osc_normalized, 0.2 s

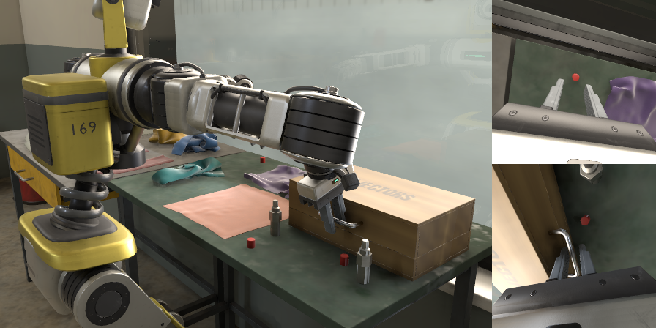R 332 -322 828, 31 0 -95, -95 1 -31, 20. L 640 290 832, 31 1 -95, 0 -100 -1, 40. Base. Camera -343 -896 1207, 59 76 -28, 78 -62 -1

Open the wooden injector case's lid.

[0.004, -0.002, -0.015, 0.000, 0.000, 0.000, 0.63, 0.000, 0.000, 0.000, 0.000, 0.000, 0.000, 0.28, 0.000, 0.000, 0.000]
